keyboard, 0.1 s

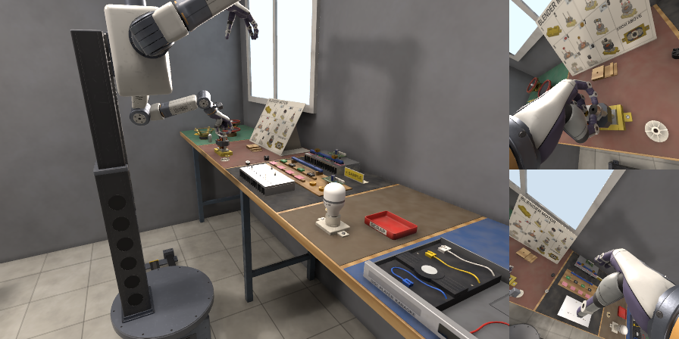R -55 -136 1350, 0 100 0, 91 0 40, 96, tips 15 -12 123, 21 106 124, 4 106 125, -13 107 122, -28 104 102. L -174 324 1579, 0 100 1, -68 1 -73, 6, tips 11 -32 107, 26 -60 109, 6 -44 70, -10 -41 62, -21 -41 55. Camera 1237, -1 31 95, 100 3 0

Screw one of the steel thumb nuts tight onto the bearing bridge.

L> x6 thumb -3 4 2 index 3 -4 2
